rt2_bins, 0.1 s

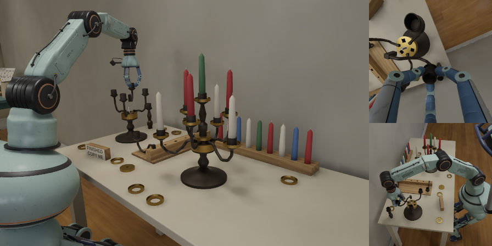R 572 128 982, -7 -4 -100, 94 33 -8, 23, tips 0 -21 147, 16 9 146, -16 9 146. Base. Camera -556 -895 1172, 82 51 -26, 52 -85 -3

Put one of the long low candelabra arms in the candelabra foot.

0 135 132 120 128 128 124 240 128 128 128 128 128 128 128 128 128 128 128 128
